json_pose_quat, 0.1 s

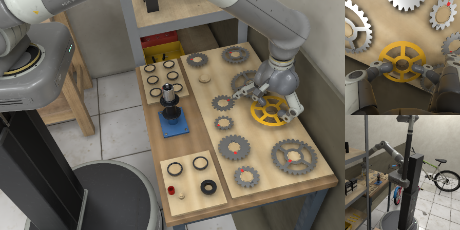R 724 0 845, -2 2 -100, -66 75 3, 43, tips 0 -34 158, 30 112 167, 0 32 160, -30 113 167. Base. Camera 507 -669 1567, -8 68 -73, 99 0 -11
{"arm": {"position": [0.724, 0.000, 0.845], "rotation": [0.003, 0.351, -0.936, -0.013], "gripper": 0.043, "thumb": [0.000, -0.034, 0.158], "index": [0.030, 0.112, 0.167], "middle": [0.000, 0.032, 0.160], "ring": [-0.030, 0.113, 0.167]}, "base": [0.000, 0.000, 0.000]}

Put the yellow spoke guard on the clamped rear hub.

{"arm": {"position": [0.724, 0.001, 0.849], "rotation": [0.004, 0.351, -0.936, -0.014], "gripper": 0.029, "thumb": [0.000, -0.031, 0.157], "index": [0.030, 0.111, 0.168], "middle": [0.000, 0.027, 0.159]}}
